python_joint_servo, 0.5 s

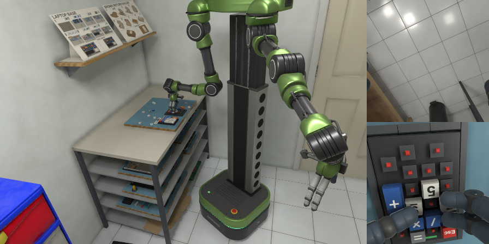R joints 65 -18 112 -32 -89 -98, 154 -478 43, 11 6 -99, 84 52 13, 22, tips 0 -18 125, 12 21 130, -12 21 130. L joints 50 78 3 -31 -107 -52, 467 761 294, 0 -1 -100, -100 0 0, 126, tips 0 75 145, 12 -74 147, -12 -74 147. Torso joints 771. Base. Camera 1117 954 906, -51 -71 -49, -77 63 -10
right.servo_j([1.142, -0.322, 1.963, -0.563, -1.561, -1.710])
right.gripper.move(0.022)
right.move_thumb(0.000, -0.018, 0.125)
right.move_index(0.012, 0.021, 0.130)
right.move_middle(-0.012, 0.021, 0.130)
left.servo_j([0.864, 1.359, 0.051, -0.537, -1.869, -0.903])
left.gripper.move(0.126)
left.move_thumb(0.000, 0.075, 0.145)
left.move_index(0.012, -0.074, 0.147)
left.move_middle(-0.012, -0.074, 0.147)
torso.move(0.771)
base.move(0.000, 0.000, 0.000)

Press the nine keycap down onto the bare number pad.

right.servo_j([1.112, -0.233, 1.934, -0.564, -1.534, -1.861])
right.gripper.move(0.030)
right.move_thumb(0.000, -0.025, 0.132)
right.move_index(0.012, 0.020, 0.130)
left.servo_j([0.866, 1.362, 0.047, -0.537, -1.867, -0.905])
